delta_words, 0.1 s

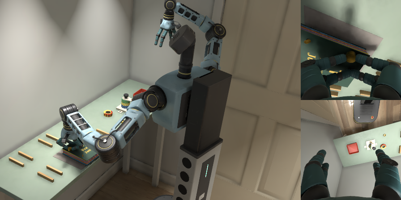R 147 688 1981, 0 100 0, -69 0 -72, 112, tips 19 -66 131, 19 66 131, -19 66 131, -19 -66 131. L -298 1075 1419, 1 100 9, -99 0 17, 14, tips 19 15 107, 19 -15 107, -19 -5 107, -19 4 107. Base. Camera 1104, 4 48 88, 100 -8 0

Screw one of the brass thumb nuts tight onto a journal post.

R right 0 tipaway 0t500500500i500500500m500500500r500500500 L right 1 down 1 near 1 cw 5 close 14t500489492i500518486m500515485r500485485 B500500500
